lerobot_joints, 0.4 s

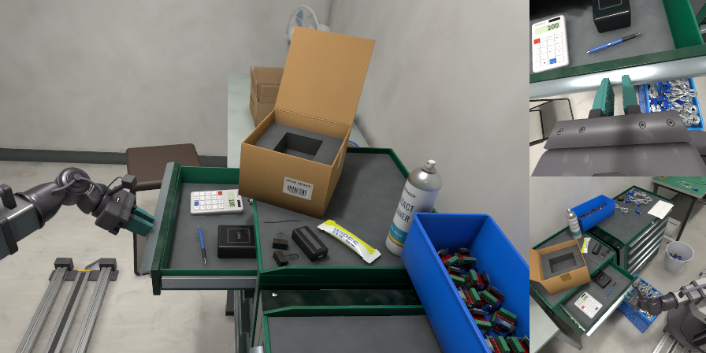R joints -59 39 39 -51 -65 71, 444 412 70, 82 0 -57, 1 -100 0, 16. Torso joints 479. Camera 617 -316 690, 11 83 -54, 99 -7 9
{"j1.pos": -59.3, "j2.pos": 39.3, "j3.pos": 39.3, "j4.pos": -50.8, "j5.pos": -65.0, "j6.pos": 70.7, "grip.pos": 17, "t1.pos": 479.0}

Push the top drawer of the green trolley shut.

{"j1.pos": -50.7, "j2.pos": 66.0, "j3.pos": 66.0, "j4.pos": -47.8, "j5.pos": -58.5, "j6.pos": 64.3, "grip.pos": 17, "t1.pos": 478.9}
